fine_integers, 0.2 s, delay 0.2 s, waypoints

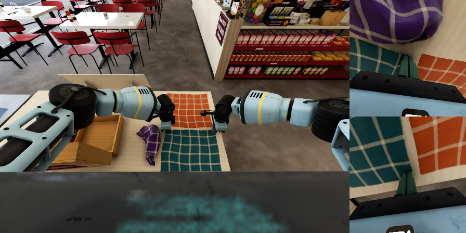R 487 -220 14, 0 1 -100, 100 -1 0, 2. L 494 41 14, 1 0 -100, 100 -1 2, 2. Base. Head 0 52. Camera 108 0 622, 62 0 -78, 0 -100 0
48684,-21984,1366,-22318,-22044,-116,150,49410,4101,1371,22202,22056,145,158,0,0,0,-24,8993

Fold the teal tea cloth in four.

48946,-22057,2293,-22284,-21987,-90,0,49705,4057,2312,22250,22071,155,0,20,2,0,-44,8994
